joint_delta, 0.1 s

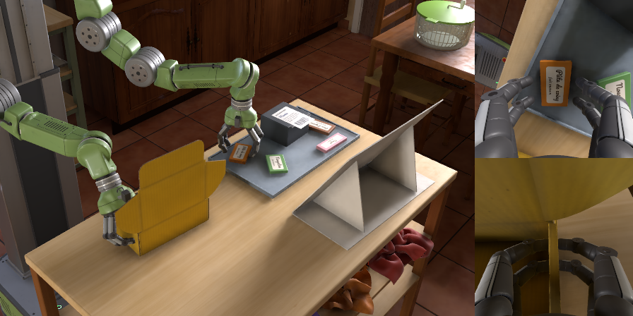R joints -18 -27 76 37 -2 -62 138, 593 -97 25, 61 -7 -79, -11 -99 0, 5, tips 19 -10 130, 18 11 130, -18 11 130, -18 -10 130. L joints 23 3 43 57 47 -131 -127, 503 380 37, 0 0 -100, 87 49 0, 67, tips 19 42 147, 18 -41 147, -18 -41 147, -18 41 147. Torso joints 744. Base. Camera 1498 -717 1068, -55 60 -59, 73 69 3

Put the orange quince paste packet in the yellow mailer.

R500500500500500500500495t500506497i500487492m500486492r500516490 L499503484501485523486501t500500500i500499500m500499500r500500500 B500500500
